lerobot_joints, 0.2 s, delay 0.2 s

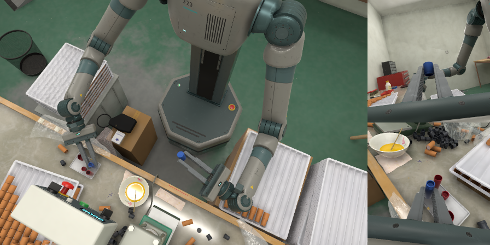R joints 13 32 -15 93 -116 52 -38, 671 -250 26, 58 56 -59, 69 -72 0, 18. L joints 18 20 -8 85 -51 91 97, 522 115 246, -17 -94 30, -99 15 -8, 23. Torso joints 746. Base. Camera 699 189 1136, -31 -14 -94, -42 91 1
{"right_j1.pos": 13.4, "right_j2.pos": 31.8, "right_j3.pos": -14.5, "right_j4.pos": 93.1, "right_j5.pos": -115.7, "right_j6.pos": 52.1, "right_j7.pos": -38.1, "right_grip.pos": 14, "left_j1.pos": 18.1, "left_j2.pos": 19.8, "left_j3.pos": -7.9, "left_j4.pos": 85.4, "left_j5.pos": -50.6, "left_j6.pos": 90.6, "left_j7.pos": 96.8, "left_grip.pos": 18, "t1.pos": 745.9, "forward.pos": 0.0, "left.pos": 0.0, "turn_left.pos": 0.0}

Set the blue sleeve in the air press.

{"right_j1.pos": 14.1, "right_j2.pos": 32.8, "right_j3.pos": -14.2, "right_j4.pos": 96.8, "right_j5.pos": -116.9, "right_j6.pos": 54.4, "right_j7.pos": -34.0, "right_grip.pos": 10, "left_j1.pos": 18.1, "left_j2.pos": 19.8, "left_j3.pos": -7.9, "left_j4.pos": 85.4, "left_j5.pos": -50.6, "left_j6.pos": 90.5, "left_j7.pos": 96.9, "left_grip.pos": 14, "t1.pos": 745.9, "forward.pos": 0.0, "left.pos": 0.0, "turn_left.pos": 0.0}
